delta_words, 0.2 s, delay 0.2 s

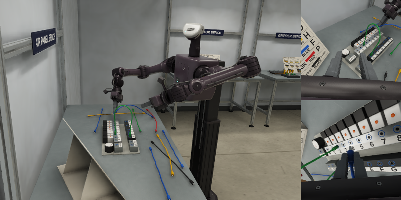R -211 595 1621, -1 83 -56, 20 55 81, 11. L -1 396 1194, -69 47 54, 61 0 79, 33. Base. Camera 742, 2 30 95, 100 -5 0

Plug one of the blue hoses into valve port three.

R right 31 up 21 near 55 tipnear 3 cw 8 tipright 18 close 11 L near 1 B500500500
